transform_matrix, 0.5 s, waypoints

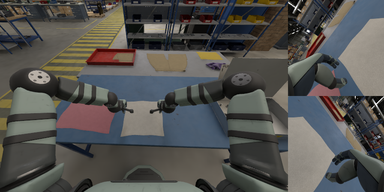R 516 -112 101, 1 0 -100, 100 0 1, 34, tips 13 16 105, 20 63 106, 6 63 105, -8 34 55. L 517 140 102, 1 1 -100, -100 0 -1, 41, tips 13 -13 104, 20 -66 105, 5 -66 105, -8 -34 56. Base. Head 0 49. Camera 133 0 684, 66 0 -75, 0 -100 0
right matrix: -0.003 1.000 0.009 0.516 1.000 0.003 -0.001 -0.112 -0.001 0.009 -1.000 0.101; gripper: 0.034; thumb: 0.013 0.016 0.105; index: 0.020 0.063 0.106; middle: 0.006 0.063 0.105; ring: -0.008 0.034 0.055
left matrix: 0.001 -1.000 0.005 0.517 -1.000 0.000 0.009 0.140 -0.009 -0.005 -1.000 0.102; gripper: 0.041; thumb: 0.013 -0.013 0.104; index: 0.020 -0.066 0.105; middle: 0.005 -0.066 0.105; ring: -0.008 -0.034 0.056
base: 0.000 0.000 0.000
head: 0.001 0.849

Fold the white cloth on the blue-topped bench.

right matrix: -0.003 1.000 0.010 0.512 1.000 0.003 0.000 -0.122 0.000 0.010 -1.000 0.013; gripper: 0.035
left matrix: 0.001 -1.000 0.006 0.511 -1.000 -0.001 0.009 0.131 -0.009 -0.006 -1.000 0.015; gripper: 0.036; thumb: 0.012 -0.016 0.104; index: 0.021 -0.063 0.105; middle: 0.005 -0.064 0.105
